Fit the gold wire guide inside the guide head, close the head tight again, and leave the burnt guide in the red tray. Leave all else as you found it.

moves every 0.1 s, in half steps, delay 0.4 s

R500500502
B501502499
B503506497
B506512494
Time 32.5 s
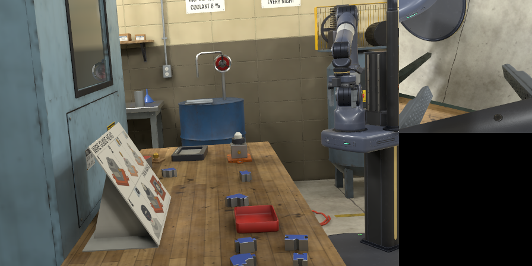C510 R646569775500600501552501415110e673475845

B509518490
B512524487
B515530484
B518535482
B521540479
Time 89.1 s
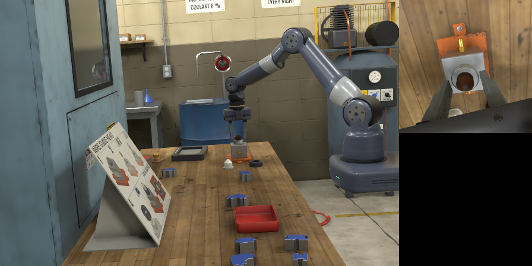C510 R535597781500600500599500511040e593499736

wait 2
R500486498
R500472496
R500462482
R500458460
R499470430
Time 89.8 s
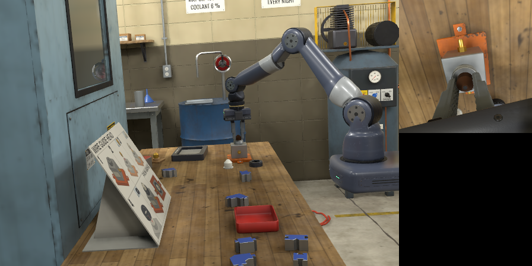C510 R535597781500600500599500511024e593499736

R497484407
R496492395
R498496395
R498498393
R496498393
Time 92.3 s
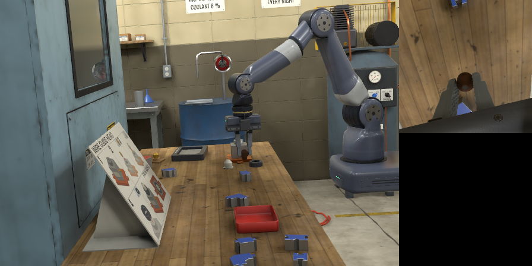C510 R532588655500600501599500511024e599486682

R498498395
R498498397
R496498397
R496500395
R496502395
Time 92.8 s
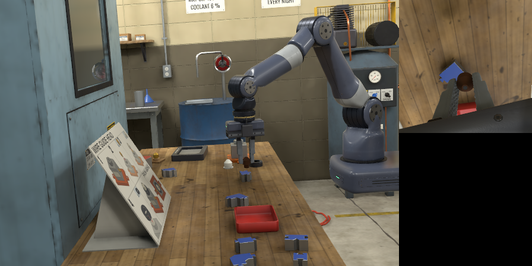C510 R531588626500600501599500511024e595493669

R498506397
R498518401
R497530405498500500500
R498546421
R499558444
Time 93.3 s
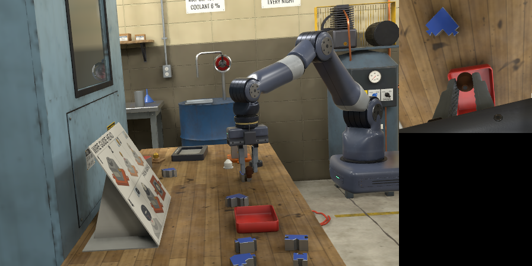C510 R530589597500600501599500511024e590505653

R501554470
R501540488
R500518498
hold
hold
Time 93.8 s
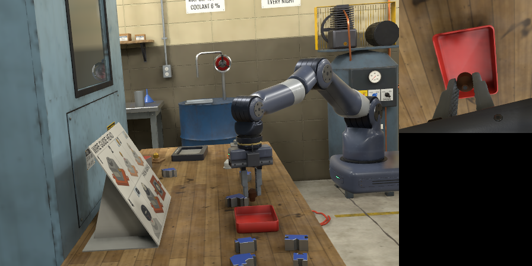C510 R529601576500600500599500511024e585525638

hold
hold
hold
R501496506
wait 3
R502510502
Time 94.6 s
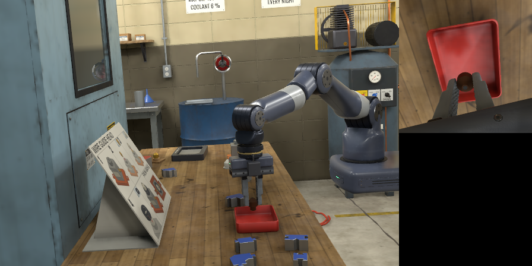C510 R529604575500600500599500511024e585529636

R502524502
R502534502
R502536502
R502530502
R502522502500500500516
R502510502
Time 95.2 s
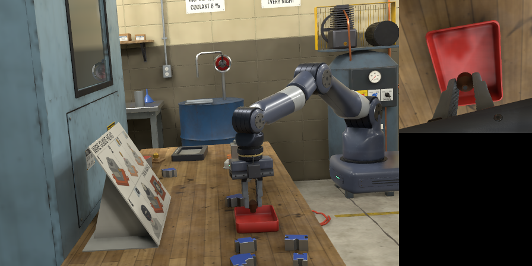C510 R529607576500600500599500511024e584529637

R502502502
hold
hold
hold
R502484502
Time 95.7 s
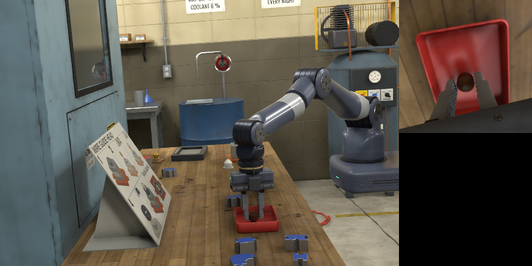C510 R529615576500600500599500511034e583532636

R502468504
R501448512
R500438524
R496440542
R495452554
R497468550
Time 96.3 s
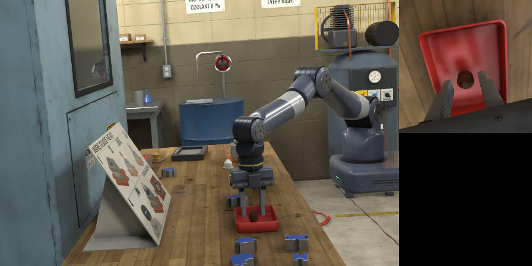C510 R529611576500600500599500511040e584531636

R498478538
R500490520
hold
hold
hold
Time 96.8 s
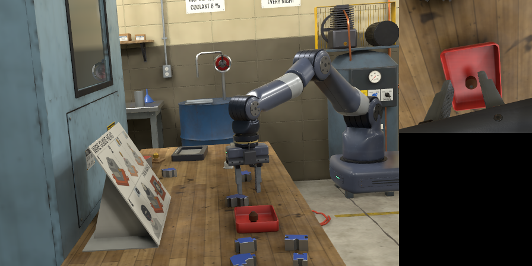C510 R528599586500600500599500511040e585518644

hold
B501495500
B504485500
B507474499
B509464499
B511456499
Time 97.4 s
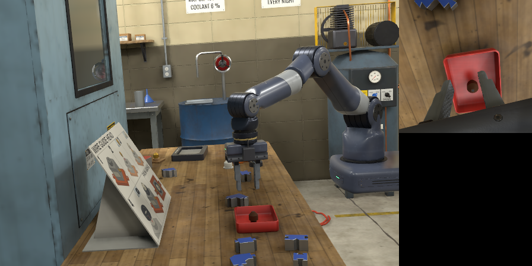C510 R528598588500600500599500511040e586516645

B513448499
B515441498
B516438498
B517436499
B517435499
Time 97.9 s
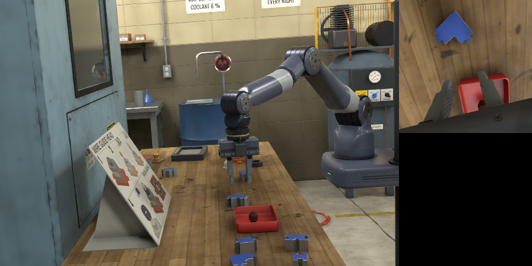C510 R523597607500600500599500511040e582516661

B517436498
B515440498
R502498500 B514445499
B512451499
B511460499
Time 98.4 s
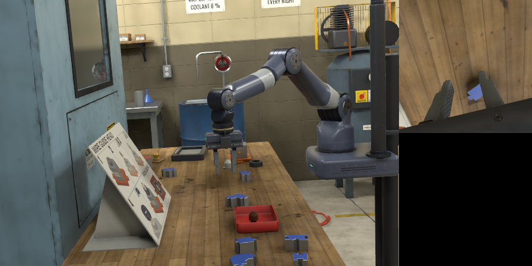C510 R514598642500600500599500510040e573516694

B508469499
B506479499
B503489500
hold
hold
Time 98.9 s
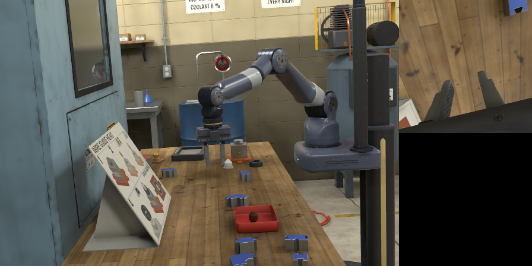C510 R507597669500600500600500510040e567516723

hold
hold
R496498520502496500500
R490498537504490500500
R482498559504486502500
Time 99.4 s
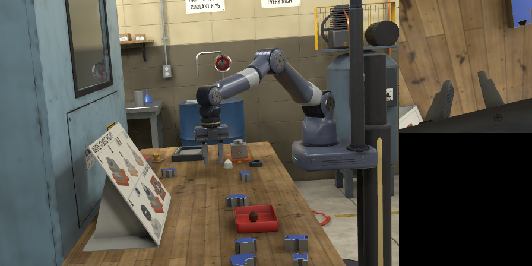C510 R506598673500600500600500510040e565516729

R476498576504484502500
R471498594506484501500
R468498599508482501500
R468500603508482503500
R468498603508480503500
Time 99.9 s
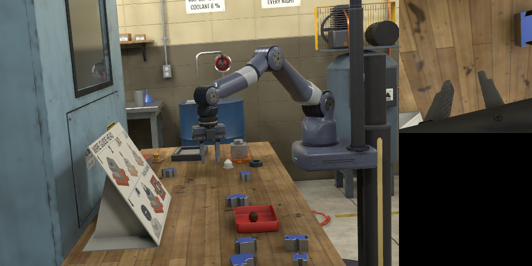C510 R503598682499600503598500518040e564514732

R468498603508478503500
R468498601508478505500
R468500603510478505500
R468498603510478505500
R468498603510476505500
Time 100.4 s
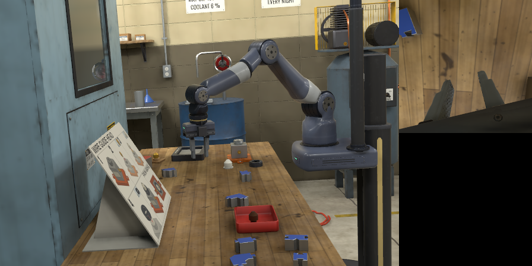C510 R494598709497600509594500535040e562508744

R468498603508476505508
R468498601507476507500
R466500603507476507500
R464500601509478507500
R462502599507478507500
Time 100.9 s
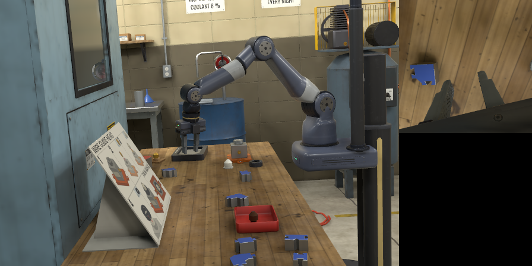C510 R484598737490598515584500554040e560504755

R456502598507476507500
R452504598507478507500
R449506593505480509500
R445506589505480509500
R439508587505480507500
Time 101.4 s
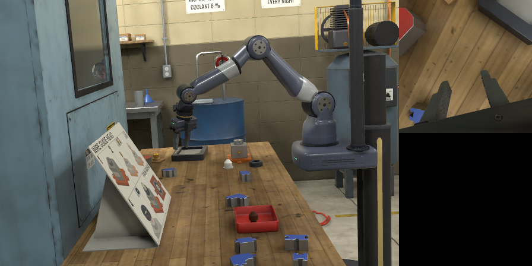C510 R473599763481597518570500571048e557503767

R432510580505482507500
R433512570503484506500
R438512560503484506500
R451508545503486506500
R467506529503488506500
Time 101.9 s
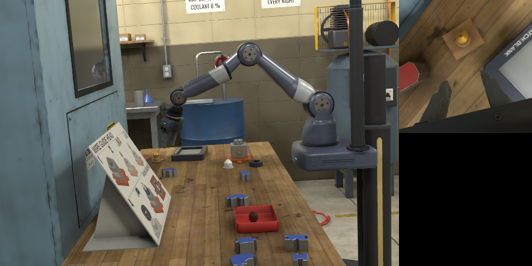C510 R457601787472594518555500584048e550509778

R485502515
hold
hold
hold
hold
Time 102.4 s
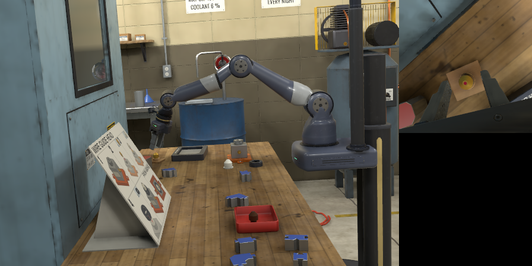C510 R443604799466592517544500590048e543521786

hold
R502500498
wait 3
R505506494
R505516490
R505526492
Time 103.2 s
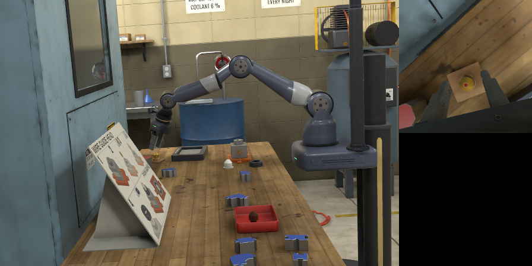C510 R443604799465592517544500590048e542521786

R504530498
R502526500
R502518500
hold
R502502500
hold
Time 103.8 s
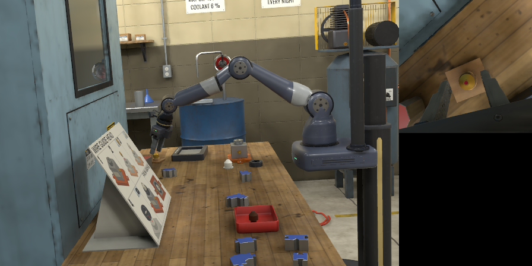C510 R444610798465592517544500590048e541523785

R502498500500500500460
R502498500500500500460
R502498500500500500460
R502498502500500500463
hold
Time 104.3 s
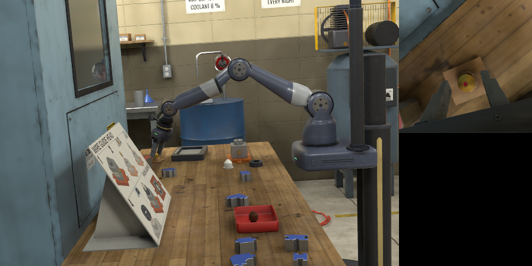C510 R444612798465592517544500590048e541524785

hold
R502498500
hold
hold
R502482500
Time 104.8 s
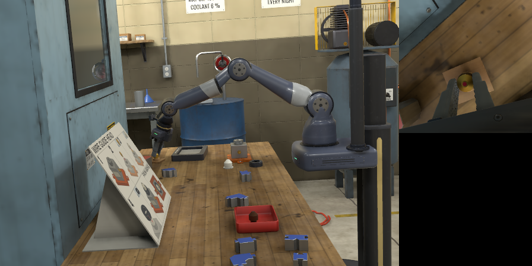C510 R444612798465592517544500590024e541524785

R504464500
R508440499500502502500
R518426498500504502500
R541416492500504500500
R565420488500506498500
R586434484500508500500
R598452481500508500500
R604468480498510498500
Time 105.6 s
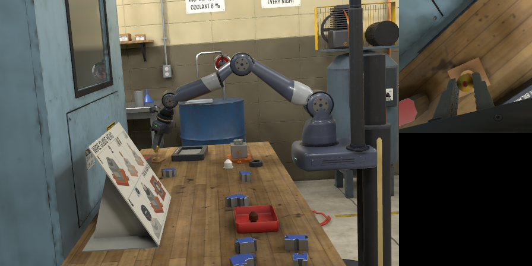C510 R445601797465592518545500589024e545517785

R606480480498510498500
R608490480500510498500
R611494479500510498500
R611496479500510500500
R610498481500510500500
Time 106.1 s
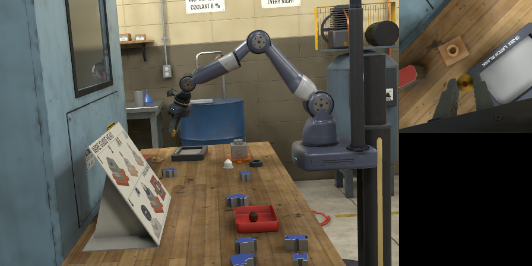C510 R468586793466592520551500586024e563496782

R608498480500510498500
R611498479500510498500
R609498478498508498500
R609500478498508498500
R600506482500508500500
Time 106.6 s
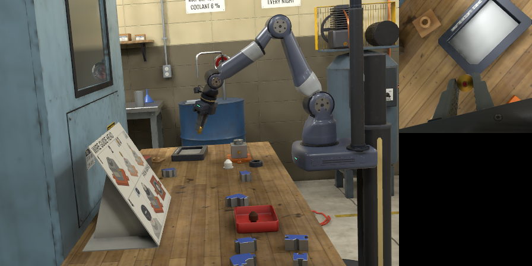C510 R497585788468592523559501581024e584483779

R590514485500508500500
R561522490500506498500
R531528495500506498500
R510520497
hold
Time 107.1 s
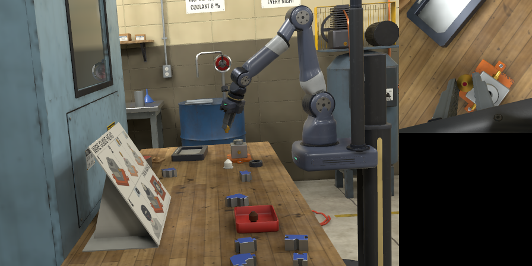C510 R526585783470592525565501576024e606476778

hold
hold
hold
hold
R498500502
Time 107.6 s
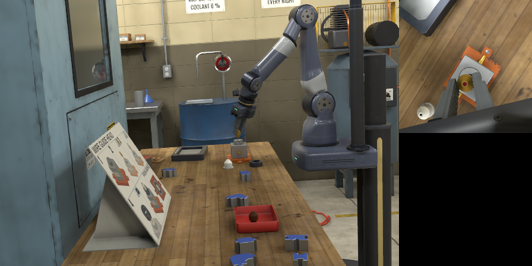C510 R535590782471592527568500573024e608476778

R498500504
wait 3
R504500502
R506502505
R506504505
R504508502
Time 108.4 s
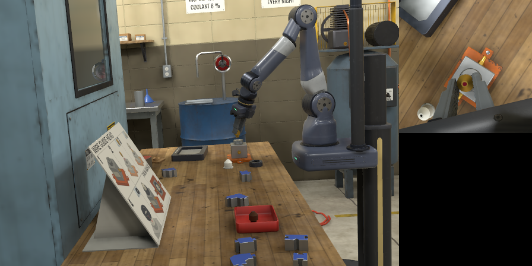C510 R534590782471592527568500573024e608476778

R502510502
R502512500
R502512500
R500510500
R500510502
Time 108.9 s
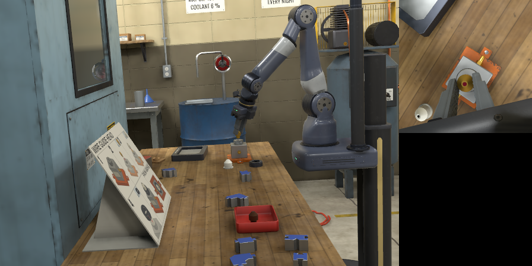C510 R535592783471592527568500573024e607476778

R502512500498500500500
R502510500498500500516
R502506500
hold
hold
